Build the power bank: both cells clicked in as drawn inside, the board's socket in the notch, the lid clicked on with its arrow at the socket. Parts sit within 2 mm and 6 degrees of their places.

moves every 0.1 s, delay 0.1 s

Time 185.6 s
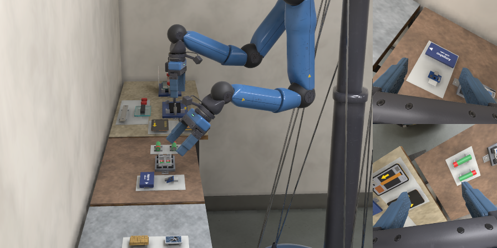C516 R493635795500600500474500403094e565602817 L490652687433572483468492594094e600620733

hold
B501504505
B505514519
B509526537
B513537552
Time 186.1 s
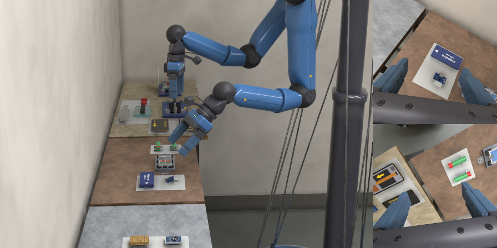C516 R491635789500600499478499402094e563602813 L493651681434572480464493593094e600620731

B514544560
B515546562
B513542558
R503498502 B510533547
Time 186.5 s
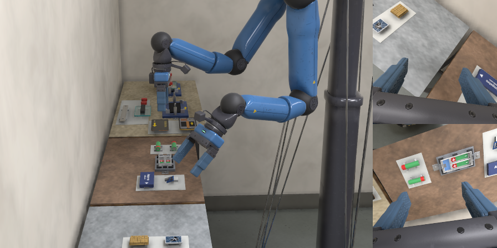C516 R479636744500600500496500400094e548602786 L500653639439573469448492585094e598620711

B506520531
B502507513
hold
hold
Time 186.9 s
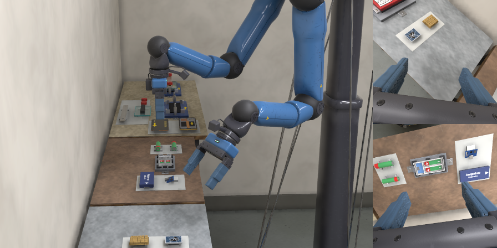C516 R478635726500600501504501400094e541602769 L508652622441573465441491581094e599620699

hold
hold
hold
hold
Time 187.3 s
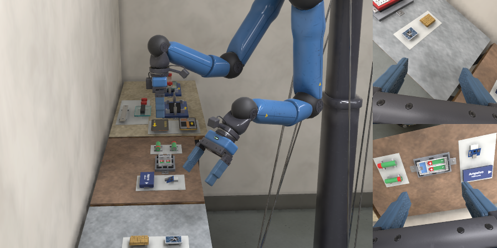C516 R478635729500600500504500400094e541602770 L508652625441572464441492581094e599620700

hold
hold
hold
R501502505500500501487
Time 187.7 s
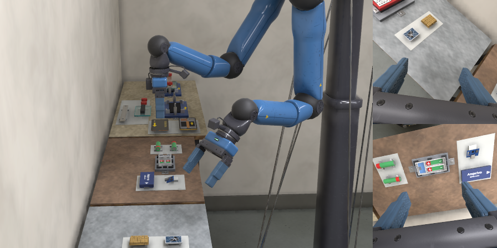C516 R478635727500600500504500400094e541602770 L508652624441572464441492581094e599620700

R503506508500500502500
R506512514500500504500
R509516522500500506500
R512521531500500508500
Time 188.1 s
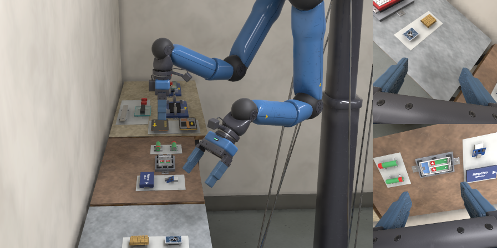C516 R480639733495600500504500400083e545605773 L507652624441572464441492581094e599620700

R513524535499500509500
R514526537499500510500
R514526537500500510500
R514526536500500510500
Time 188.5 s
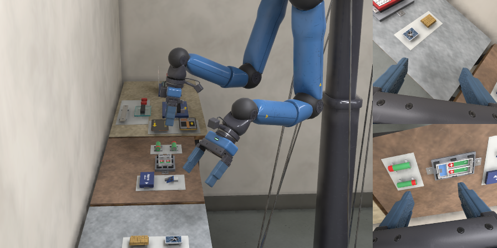C516 R486650748481598499504499400081e560615785 L508652624441572464442492581094e599620700

R513525536500500509500
R512525535500500509500
R511525533500500509500
R509523527500500507500
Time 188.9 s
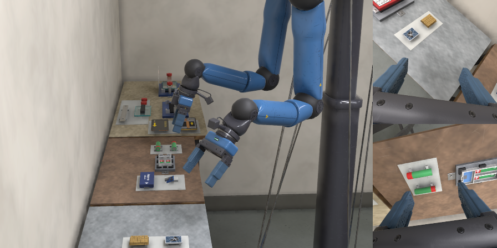C516 R491661764468595498504500400081e579620796 L508652624441572464441492581094e599620700

R506519519500500505500
R502513511500500504500
R500508505
R500504501
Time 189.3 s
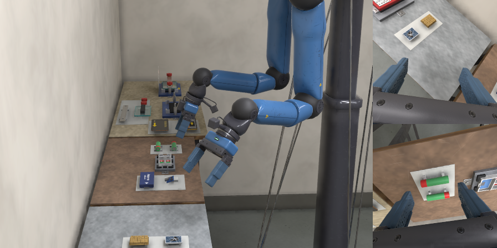C516 R493668771461592498504500400081e590621801 L508652624441572464441492581094e599620700

hold
R500500500
hold
R500500500
R498503500
R497507500
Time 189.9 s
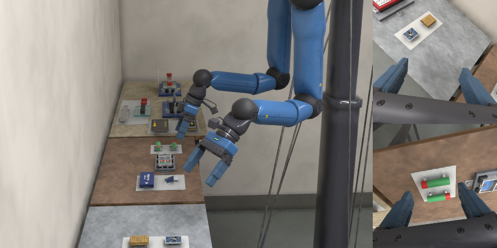C516 R493669771461592498504500400081e590621802 L508652624441572464441492581094e599620700

R495512499500501500500
R493516499
R493517499
R494514499
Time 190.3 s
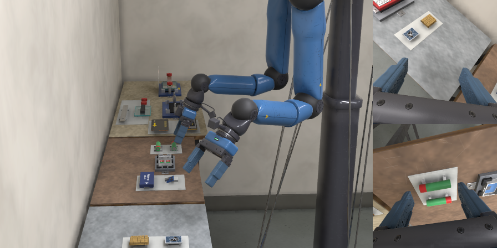C516 R491674771461592499503500400081e588621801 L508652624441572464441492581094e599620700

R496509500
R498505500
R500502500
hold
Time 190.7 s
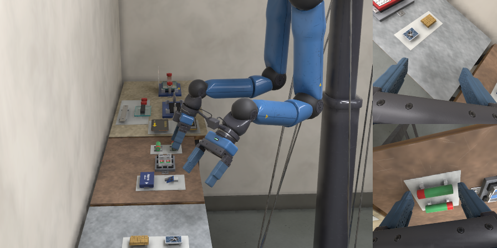C516 R489679771461592499503500400081e587621800 L508652624441572464441492581094e599620700

R500500500
hold
R500500500501500500460
R500500500501500500460
R500500500500500500460
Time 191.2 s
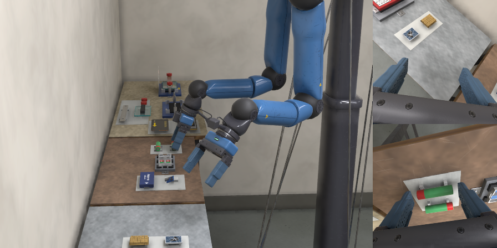C516 R489679771461592499503500400081e587621800 L508652624441572464441492581094e599620700

hold
R500499501500500500460
R500499501500500500490
R500499500500500500490
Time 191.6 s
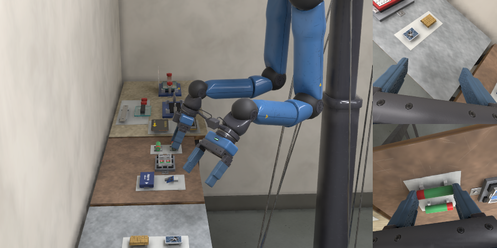C516 R489679771461592499503500400063e586621800 L508652624441572464441492581094e599620700

R500496500500500500490
R500491499
R500485496500500498500
R500481490500500496500
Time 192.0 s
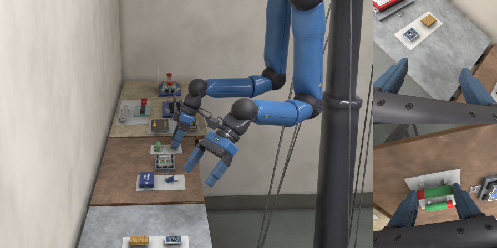C516 R489677771461592499503500400063e587621800 L508652624441572464441492581094e599620700

R498482480500500494500
R496486470500500492500
R495491461501500490500
R495495455501500489500
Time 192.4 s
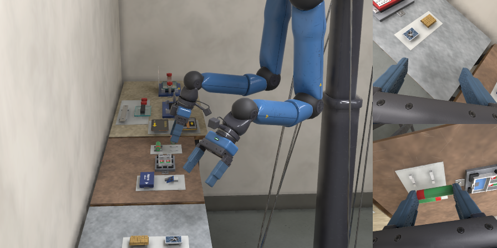C516 R488670764467594499503500400063e579620796 L508652624441572464441492581094e599620700

R495497452500500488500
R495498452500500488500
R495499455500500489500
R496502460500500490500
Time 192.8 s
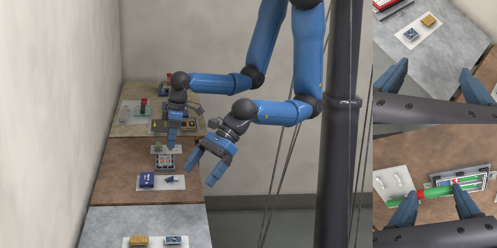C516 R486669742486599501503501400063e562615784 L508652624441572464441492581094e599620700

R497505470500499492500
R498506480500499494500
R499506490499500496500
R500505497
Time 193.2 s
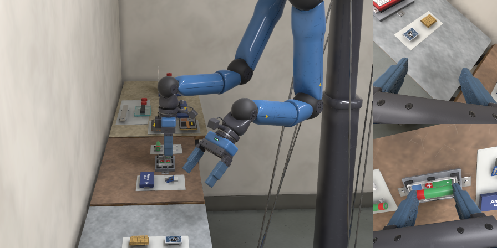C516 R484671728499600501504501400063e550608774 L508652624441572464441492581094e599620700

R500504501
R500501501
hold
hold
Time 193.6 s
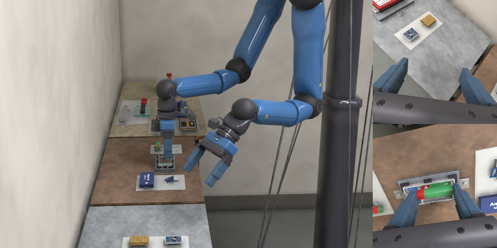C516 R484672727500600500504500400063e549607773 L508652624441572464441492581094e599620700

hold
hold
R500501500
R501503499
R501504499
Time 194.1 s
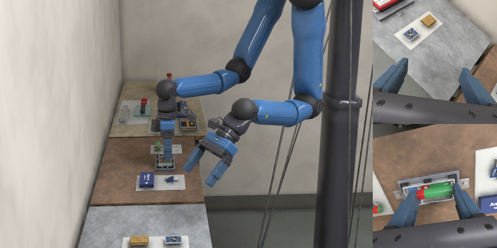C516 R484673727500600500504500400063e549607773 L508652624441572464441492581094e599620700

R500504500
R500505500
R500505500
R500505500
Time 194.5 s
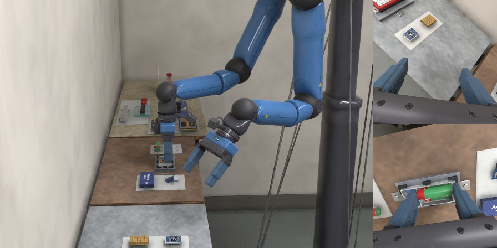C516 R484675727500600501504500400063e549607773 L508652624441572464441492581094e599620700

R500505500
R501506501
R501508501
R502510501
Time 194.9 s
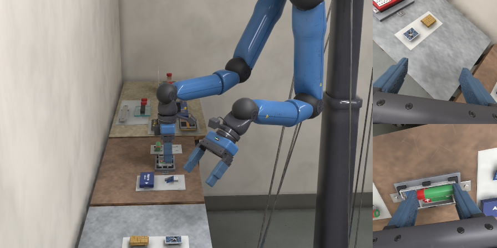C516 R484676727500600500504500400063e549607773 L508652624441572464441492581094e599620700

R502511502
R503511502
R503512502
R504514503
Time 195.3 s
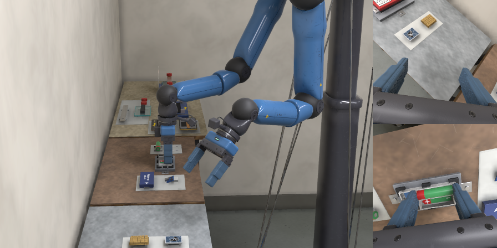C516 R484677727499600500504500400063e549607773 L508652624441572464441492581094e599620700

R500500500500500499500
hold
hold
hold
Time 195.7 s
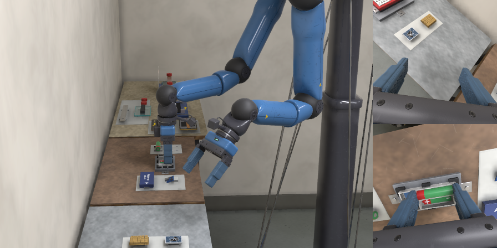C516 R484677727500600500504500400063e549607773 L507652624441572464441492581094e599620700

hold
hold
hold
R500500500500500500510
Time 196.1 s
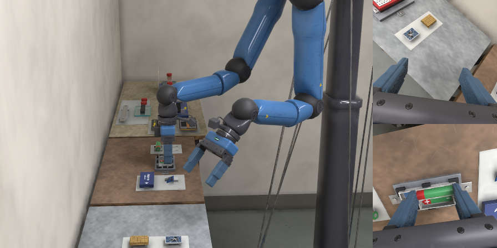C516 R484677727500600500504500400063e549607773 L508652624441572464441492581094e599620700

hold
R501500500
hold
hold
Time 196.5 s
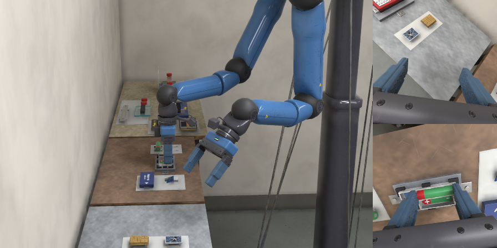C516 R484677727500600500504500400068e549607773 L508652624441572464441492581094e599620700

hold
R500498500
R500495500
R500490501
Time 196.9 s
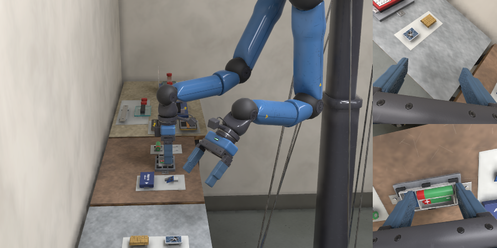C516 R484677727500600500504500400073e549607773 L508652624441572464441492581094e599620700

R500485504
R499483510500500503508
R498484519500500506500
R497487529500500508500
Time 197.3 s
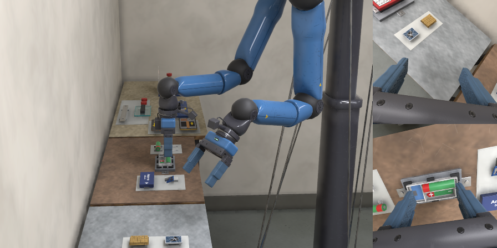C516 R484670730497600500504500400073e551609775 L508652624441572464441492581094e599620700

R496492538500500510500
R495496544500500512500
R495498546500500514500
R495499546500500514500
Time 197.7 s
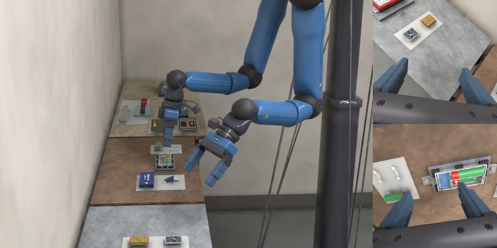C516 R482667747480598500504500400081e561615785 L508652624441572464441492581094e599620700

R494500545500500513500
R494501539500500511500
R495503530500500509500
R495505521500500507500
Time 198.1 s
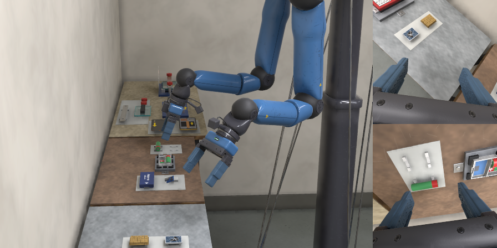C516 R480667765463593499504500400081e574620795 L508652624441572464441492581094e599620700

R496505511
R498503505500500501500
R499501501
hold
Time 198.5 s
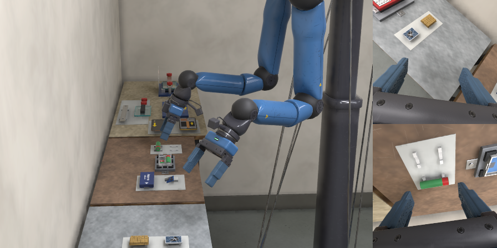C516 R478669770459591499504500400081e578620797 L508652624441572464441492581094e599620700

hold
hold
R499503500
R497507500
R494512500
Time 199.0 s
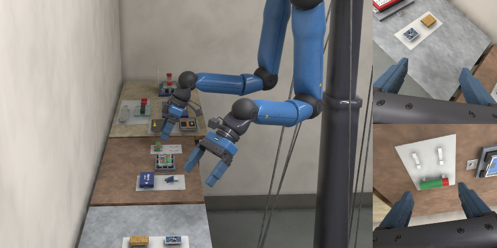C516 R478670770459591499504500400081e578620797 L508652624441572464441492581094e599620700

R492516501
R493517501
R495514500
R496509500500501501500
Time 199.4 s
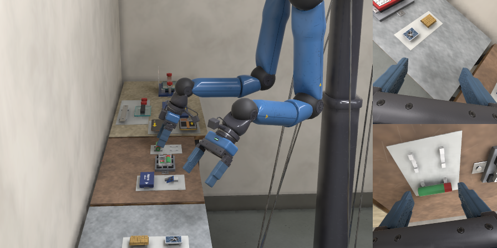C516 R475677770459591499504500400081e575620796 L508652624441572464441492581094e599620700

R497505500
R499502500500500500500
hold
hold
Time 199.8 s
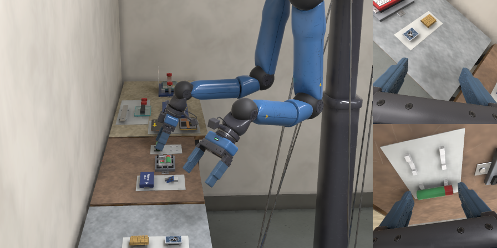C516 R474679770458591499503500400081e574620796 L508652624441572464441492581094e599620700

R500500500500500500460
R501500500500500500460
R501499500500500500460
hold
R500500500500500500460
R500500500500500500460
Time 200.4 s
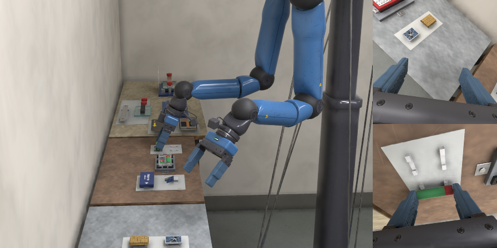C516 R474679770458591499503500400064e574620796 L508652624441572464441492581094e599620700

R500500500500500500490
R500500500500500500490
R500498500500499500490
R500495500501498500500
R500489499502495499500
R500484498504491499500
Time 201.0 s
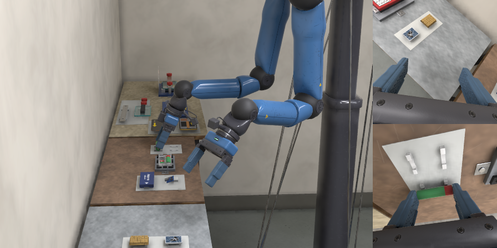C516 R474678770458591499504501400063e574620796 L508652624441572464441492581094e599620700

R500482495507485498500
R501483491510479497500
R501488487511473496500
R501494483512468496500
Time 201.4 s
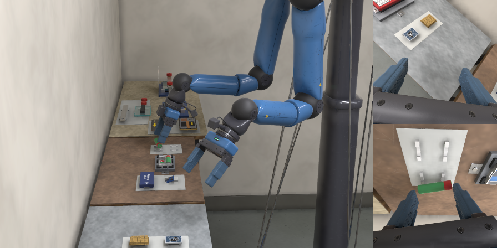C516 R474671768461592499526511404064e572619795 L508652624441572464441492581094e599620700

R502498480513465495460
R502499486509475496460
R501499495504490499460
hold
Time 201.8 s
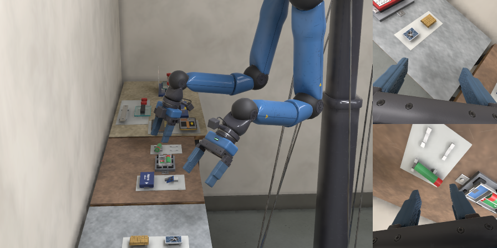C516 R475669761468595499566522428053e568618792 L508652624441572464441492581094e599620700

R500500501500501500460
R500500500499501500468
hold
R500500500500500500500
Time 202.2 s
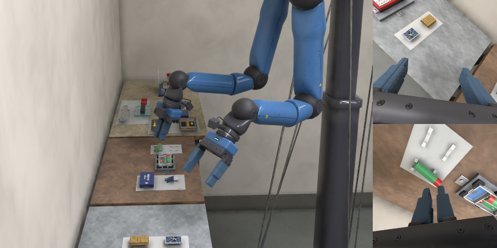C516 R475669761467595499567522429013e568618792 L508652624441572464441492581094e599620700

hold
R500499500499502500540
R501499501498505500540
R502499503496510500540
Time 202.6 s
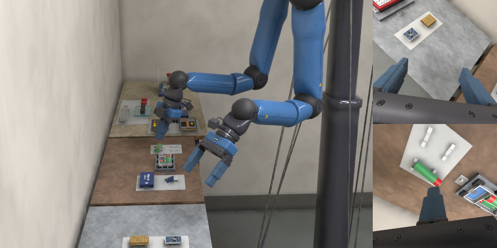C516 R475669761467595499566522428000e568618792 L508652624441572464441492581094e599620700

R503498505494517500540
R504497507491524500540
R505496508489529500540
R505497508488531500532
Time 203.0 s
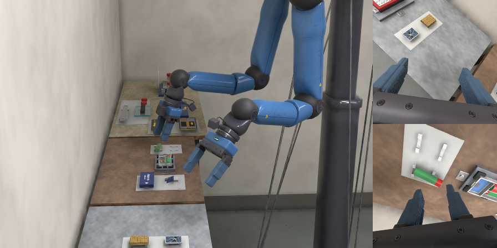C516 R476668763467594498546515412049e570619793 L508652624441572464441492581094e599620700

R505498508488530500500
R504500507489527500500
R502502505492521500500
R500503503495513500500
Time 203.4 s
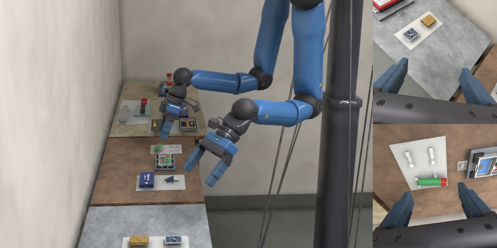C516 R478668766466594497503497400081e573619795 L508652624441572464441492581094e599620700

R499504502497507500500
R499503501499503500500
hold
hold
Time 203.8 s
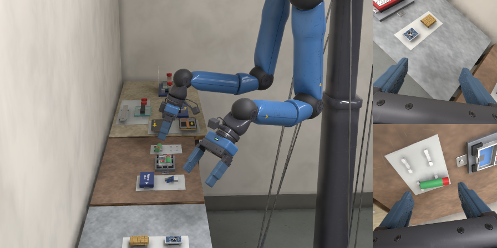C516 R478669767466594496489492401081e574620796 L508652624441572464441492581094e599620700

R499503500
R498507500
R496513500
R494516499
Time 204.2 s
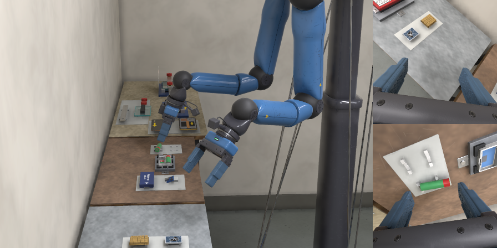C516 R477671767466594496490492401081e573619795 L508652624441572464441492581094e599620700

R494516499
R494513499
R496509500
R499506500
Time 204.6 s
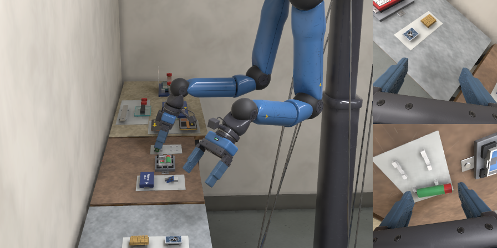C516 R475678767466594497490493401081e571619795 L508652624441572464441492581094e599620700

R500502500
R500500500
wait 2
R500500500500500500460
R500500500500500500460
R500499500500500500460
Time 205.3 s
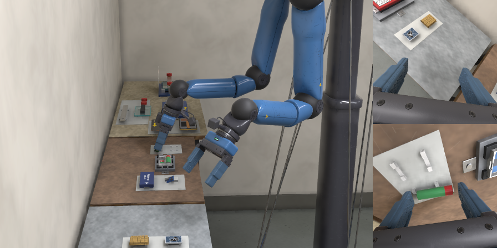C516 R474679767466594496490492401081e570619794 L508652624441572464441492581094e599620700

R500499500500500500460
R500500500500500500460
R500500500500500500490
R500497500500499500490
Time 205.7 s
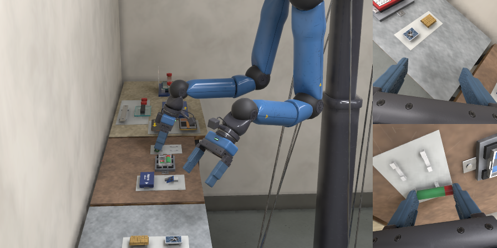C516 R474679767466594496490493401063e570619794 L508652624441572464441492581094e599620700

R500493500501497500490
R501489499502494500500
R501484498504490499500
R501482495506483498500
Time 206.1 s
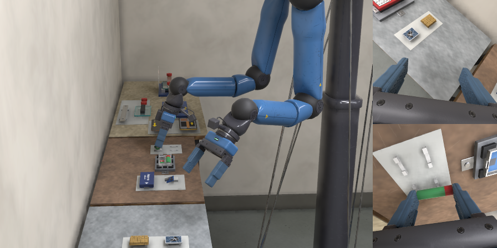C516 R475676766466594496496495400063e570619794 L508652624441572464441492581094e599620700

R500483491508476498500
R501488488510471498500
R502494484512466498500
R502498482512463497500
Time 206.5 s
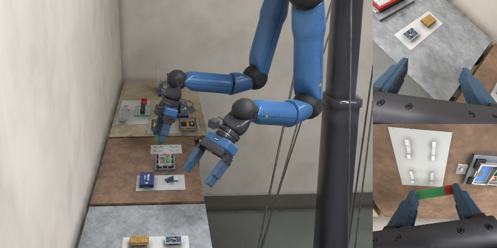C516 R475669762470595497535508406063e567618793 L508652624441572464441492581094e599620700

R502499482511462497500
R502499482510462497500
R503499482510462496500
R502499482509461497500
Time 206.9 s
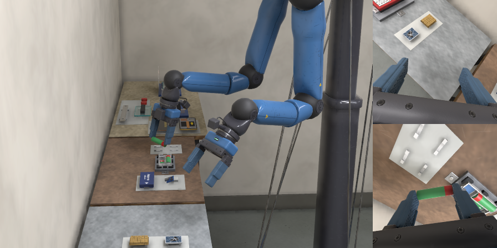C516 R476669754477597498580518443063e563617789 L508652624441572464441492581094e599620700

R502499482508461497500
R502499482508461497500
R502499482508461497500
R502499482507461496500
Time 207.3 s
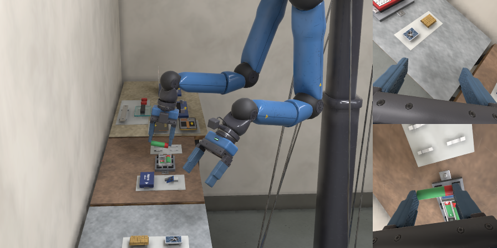C516 R476669746483598498598517501063e558614785 L508652624441572464441492581094e599620700

R503499483506461496500
R503498482505461496500
R502498482504461497500
R502499482504460497500
